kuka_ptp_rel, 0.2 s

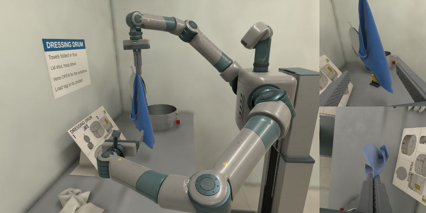R joints 137 8 -123 61 -40 96 -48, 645 -68 522, 0 0 -100, 100 -1 0, 2. L joints 61 52 -64 83 -20 63 -89, 647 174 280, -1 -100 -4, -100 1 0, 100. Torso joints 711. Base. Camera 389 971 667, 14 -94 -31, -99 -13 -4

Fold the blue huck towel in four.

R: GRIP(0.4)
